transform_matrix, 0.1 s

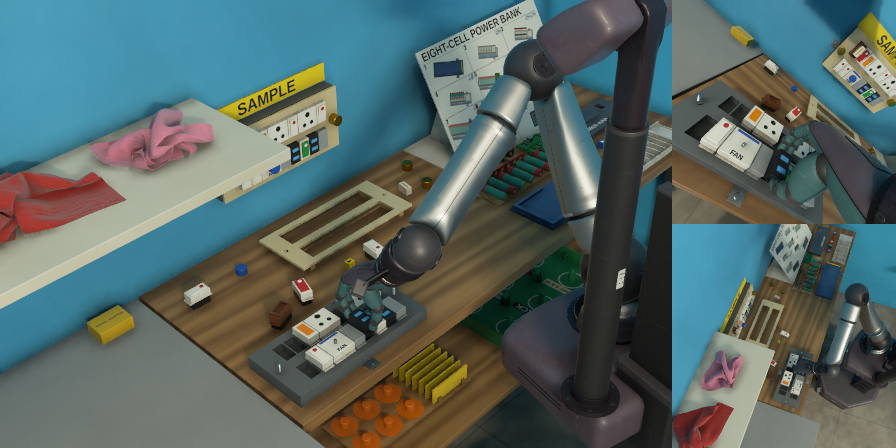R 312 341 64, 3 1 -100, 97 23 3, 39, tips 14 20 124, 23 74 125, 7 75 125, -10 43 56, -22 41 51. Base. Camera -785 955 1148, 73 -38 -57, -50 -87 -5
matrix: -0.230 0.973 0.028 0.312 0.973 0.230 0.006 0.341 0.000 0.029 -1.000 0.064; gripper: 0.039; thumb: 0.014 0.020 0.124; index: 0.023 0.074 0.125; middle: 0.007 0.075 0.125; ring: -0.010 0.043 0.056; little: -0.022 0.041 0.051
base: 0.000 0.000 0.000

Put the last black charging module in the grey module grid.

matrix: -0.231 0.972 0.036 0.312 0.973 0.231 0.007 0.342 -0.002 0.036 -0.999 0.054; gripper: 0.025; thumb: 0.017 0.046 0.117; index: 0.022 0.061 0.122; middle: 0.006 0.062 0.122; ring: -0.011 0.043 0.056; little: -0.021 0.041 0.052
